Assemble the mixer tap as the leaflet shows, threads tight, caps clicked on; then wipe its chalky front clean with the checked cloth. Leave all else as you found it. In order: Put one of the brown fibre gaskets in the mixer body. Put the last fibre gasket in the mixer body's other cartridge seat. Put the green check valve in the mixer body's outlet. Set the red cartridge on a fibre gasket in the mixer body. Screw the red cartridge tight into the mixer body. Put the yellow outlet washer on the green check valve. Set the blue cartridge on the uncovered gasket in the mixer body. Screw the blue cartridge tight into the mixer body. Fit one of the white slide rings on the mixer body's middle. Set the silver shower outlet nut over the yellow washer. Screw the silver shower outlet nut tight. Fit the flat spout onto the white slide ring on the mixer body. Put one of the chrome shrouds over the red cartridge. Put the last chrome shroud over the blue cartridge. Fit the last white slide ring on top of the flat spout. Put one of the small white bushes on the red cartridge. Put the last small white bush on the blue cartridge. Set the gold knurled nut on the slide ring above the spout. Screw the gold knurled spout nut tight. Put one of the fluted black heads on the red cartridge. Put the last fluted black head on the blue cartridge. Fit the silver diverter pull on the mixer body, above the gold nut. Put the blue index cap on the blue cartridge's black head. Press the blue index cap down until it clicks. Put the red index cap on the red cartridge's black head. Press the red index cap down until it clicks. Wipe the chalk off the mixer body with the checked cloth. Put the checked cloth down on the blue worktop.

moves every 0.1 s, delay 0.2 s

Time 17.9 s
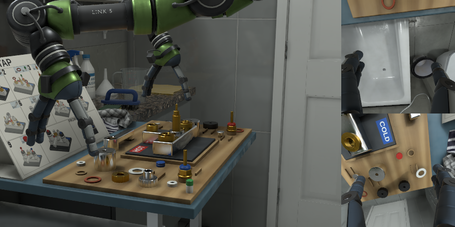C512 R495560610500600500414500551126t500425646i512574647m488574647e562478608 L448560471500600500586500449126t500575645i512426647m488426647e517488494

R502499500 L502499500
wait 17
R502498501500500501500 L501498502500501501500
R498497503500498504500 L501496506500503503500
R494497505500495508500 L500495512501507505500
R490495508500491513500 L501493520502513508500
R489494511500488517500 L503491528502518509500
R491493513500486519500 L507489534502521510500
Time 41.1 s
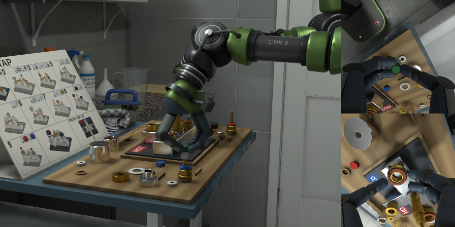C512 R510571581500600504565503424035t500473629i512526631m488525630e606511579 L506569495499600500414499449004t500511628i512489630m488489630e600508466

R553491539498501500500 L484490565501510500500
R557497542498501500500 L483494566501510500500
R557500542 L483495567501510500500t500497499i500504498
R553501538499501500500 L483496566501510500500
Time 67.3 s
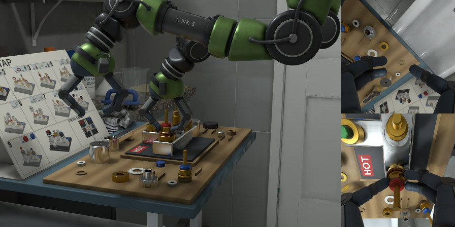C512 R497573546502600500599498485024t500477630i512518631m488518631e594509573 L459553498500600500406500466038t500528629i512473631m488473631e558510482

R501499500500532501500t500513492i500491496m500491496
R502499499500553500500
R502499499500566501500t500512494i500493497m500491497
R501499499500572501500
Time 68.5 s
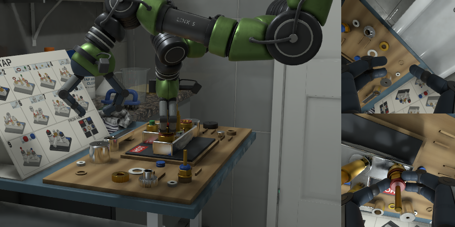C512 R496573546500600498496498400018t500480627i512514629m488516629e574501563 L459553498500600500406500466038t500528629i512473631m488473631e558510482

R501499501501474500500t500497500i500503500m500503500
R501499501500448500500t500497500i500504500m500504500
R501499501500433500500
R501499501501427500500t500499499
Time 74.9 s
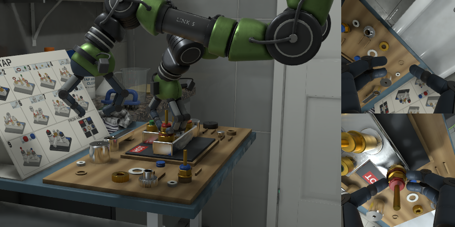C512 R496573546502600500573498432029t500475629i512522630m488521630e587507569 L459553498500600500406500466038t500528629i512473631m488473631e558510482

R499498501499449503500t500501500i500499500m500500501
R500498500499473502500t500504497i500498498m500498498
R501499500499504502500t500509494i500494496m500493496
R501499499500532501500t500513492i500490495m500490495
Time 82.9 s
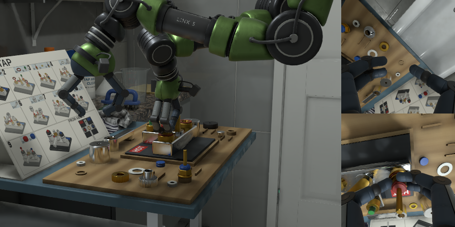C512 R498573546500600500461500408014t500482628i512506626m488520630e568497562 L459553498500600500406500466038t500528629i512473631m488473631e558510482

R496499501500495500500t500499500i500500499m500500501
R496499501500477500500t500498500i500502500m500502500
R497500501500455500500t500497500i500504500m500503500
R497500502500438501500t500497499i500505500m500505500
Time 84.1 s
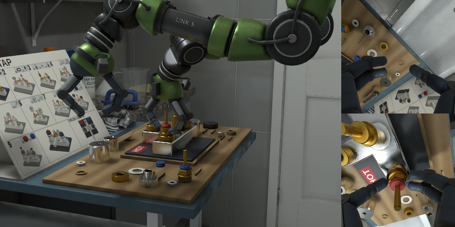C512 R496574546502600500584498447034t500474630i512526631m488524631e589508570 L459553498500600500406500466038t500528629i512473631m488473631e558510482

R500499500499469502500t500499499i500497500m500495500
R501499499500500502500t500505498i500499499m500499499
R501499499500529501500t500507498i500498499m500499499
R501500499500551500500
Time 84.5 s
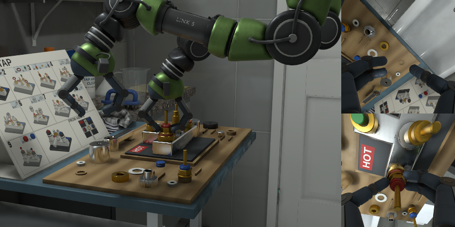C512 R496573546501600500600499507025t500476630i512517631m488518631e595510574 L459553498500600500406500466038t500528629i512473631m488473631e558510482

R501500500500565500500t500507497i500498499
R502500501500572501500m500499499
R501499500501575502500t500507497i500497499m500498499
R501498500501576502500m500497499
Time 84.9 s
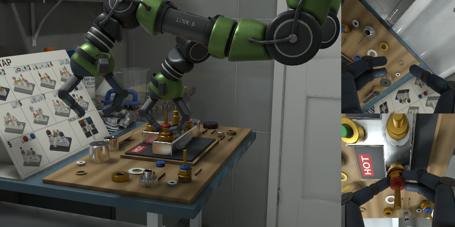C512 R496574546502600500594498466021t500479630i512515630m488517630e592509572 L459553498500600500406500466038t500528629i512473631m488473631e558510482

R500498499501577501500t500507497m500496499
R499498498501577500500t500508497m500494499
R497498498501577500500i500499499m500493498
R499498500502568499500t500507497i500497499m500493498
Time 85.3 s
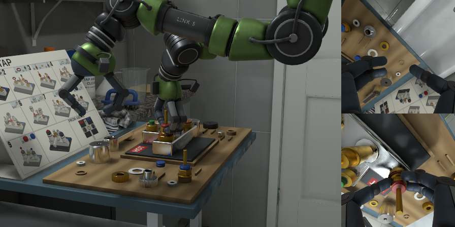C512 R497574547500600498540498408017t500481628i512512629m488519629e582505566 L459552498500600500406500466038t500528629i512473631m488473631e558510482

R500498501502547499500t500508496
Rt500510495i500498498m500492497
Rt500511494
Rt500512494
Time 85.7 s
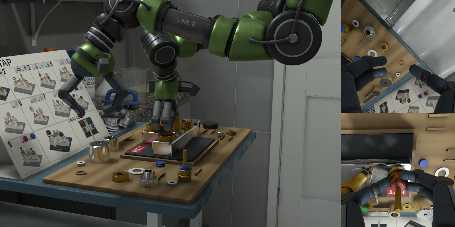C512 R497574546500600501468501405018t500480630i512511630m488518630e569498561 L459553498500600500406500466038t500528629i512473631m488473631e558510482

Rt500512494i500497497m500490497
R498498501t500510495m500491497
R498498501500502500500t500504498i500499499m500496499
Rt500499500i500501500m500500501
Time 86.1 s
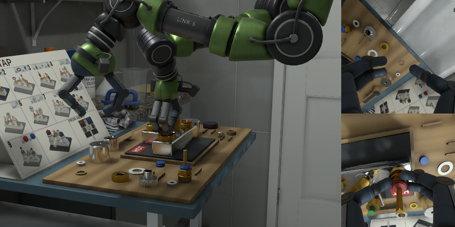C512 R497574546500600500460500408018t500481629i512511630m488520630e568497562 L459553498500600500406500466038t500528629i512473631m488473631e558510482

R498498501500502500500t500498500i500502500m500502500
R498498501500500500500t500496500i500504500m500503500
R498498501500483500500t500496500i500505500m500504500
R497498501500462500500t500493500i500515501m500508501
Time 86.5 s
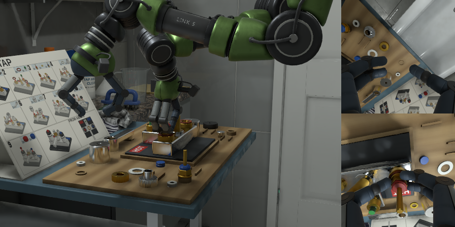C512 R497573546500600500459500409019t500480630i512511630m488520630e568497562 L459553498500600500406500466038t500528629i512473631m488473631e558510482

R498490501500459500500t500494500i500517500
R501480502500471500500t500496500i500510500m500501501
R503464508500486500500t500493501i500509500m500505501 L502501508500502500500
R505453516500493501500t500495500m500504500 L501505516500504500500
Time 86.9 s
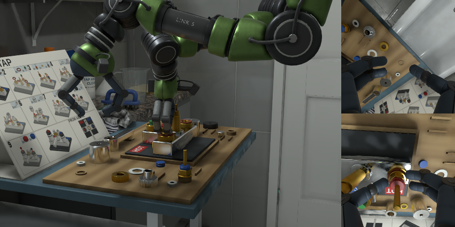C512 R496573546500600500487500401035t500473630i512523631m488527631e571499562 L459553498500600500406500466038t500528629i512473631m488473631e558510482

R507455532500494500500i500504500 L499511530500507500500
R510466549500492500500 L498516543500511501500
R512479563500491500500 L497520553500513501500
R513487570500490500500 L496522559500515500500
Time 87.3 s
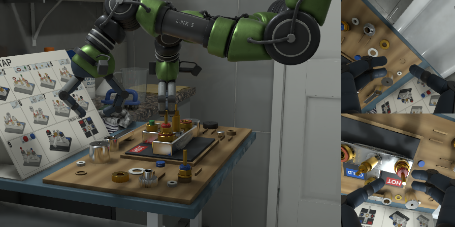C512 R497560550500600500501500400047t500467630i512531631m488531631e577503565 L459554502500600500405500469038t500528629i512473631m488473631e558510483

R514492573501489500500 L497524562500515500500
R514495573501489500500 L497524563501516500500
R514497573501489500500 L497524562501516500500
R514497572501489500500 L496524562501516500500
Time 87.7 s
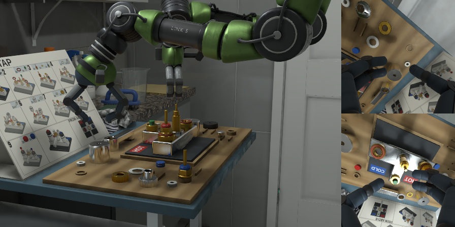C512 R500555570500600499511499401048t500467630i512532630m488532631e586507574 L457561519500600499401500484038t500528629i512473631m488473631e553508487

R514497572501489501500 L496525560501516501500
R513497572501489501500 L496527558501515501500
R514497573501489501500 L498530547501512501500
R513497572501489500500 L499533534500509500500
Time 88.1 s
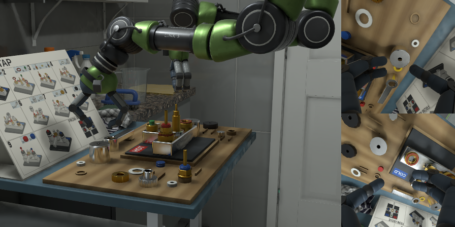C512 R504554594500600499524499403048t500467630i512532630m488532631e594510580 L456570539501600500400501502038t500528629i512473631m488473631e547505495

R514497572501489500500 L500531519
R513497571501489500500 L501526508
R513497567501490501500 L501516502
R511497560501491501500 L501508500
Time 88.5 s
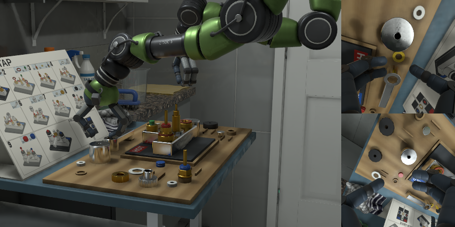C512 R508553617500600499536499407048t500467630i512532630m488532631e598510584 L455580552501600499401501513038t500528629i512473631m488473631e540501502

R509498547501493501500 L501502499501500501500
R507498534501494500500
R505499520
R503499510
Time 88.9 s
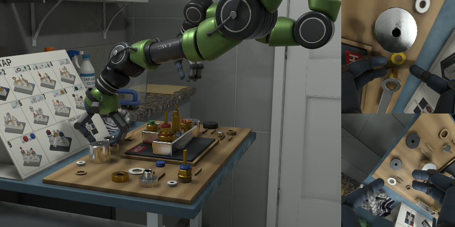C512 R511553637500600499545499411048t500467630i512532630m488532631e598510588 L455584553500600500401500514038t500528629i512473631m488473631e539500504

hold
hold
hold
hold
